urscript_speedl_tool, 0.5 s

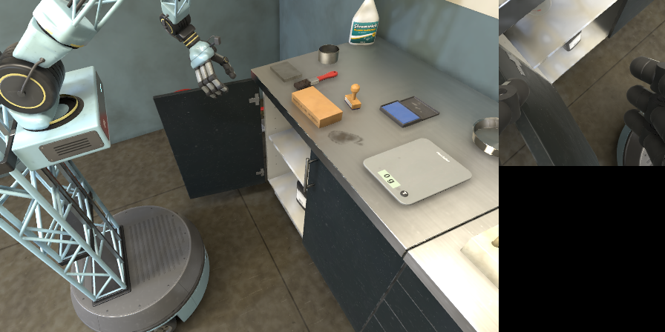R -146 616 1046, 53 82 -21, -37 0 -93, 98, tips 0 -65 176, 30 54 178, 0 56 178, -30 59 178. Camera 1505, -6 72 69, 100 8 0

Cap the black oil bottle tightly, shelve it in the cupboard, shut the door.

speedl(in_tool([-0.194, -0.114, -0.178, 0.10, -0.11, -0.17]), a=5)
rq_move(119)
set_thumb([0.000, 0.013, 0.000])
set_index([0.000, -0.014, 0.000])
set_middle([0.000, -0.014, 0.000])
set_ring([0.000, -0.014, 0.000])
